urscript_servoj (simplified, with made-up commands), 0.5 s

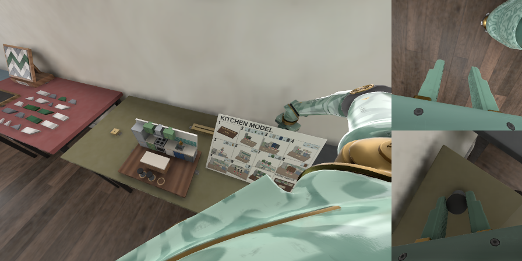R joints 72 73 -124 57 -97 44 -109, 309 -715 61, -1 -30 -95, -100 0 1, 27. L joints 47 92 -46 124 125 -107 22, 312 423 306, -1 0 -100, -70 -71 0, 36. Torso joints 475. Base. Head -26 50. Camera 98 -34 667, 57 -28 -77, -44 -90 0
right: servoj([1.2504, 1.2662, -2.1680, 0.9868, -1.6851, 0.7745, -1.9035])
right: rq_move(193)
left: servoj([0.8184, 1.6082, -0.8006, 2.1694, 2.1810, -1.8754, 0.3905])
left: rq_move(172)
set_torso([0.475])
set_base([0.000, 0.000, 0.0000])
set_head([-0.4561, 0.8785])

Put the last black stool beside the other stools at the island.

right: servoj([1.6702, 1.5570, -2.0672, 1.3524, -2.1812, 1.3563, -1.8900])
right: rq_move(203)
left: servoj([0.8176, 1.6085, -0.8017, 2.1688, 2.1790, -1.8731, 0.3887])
set_base([0.000, 0.000, 0.0002])
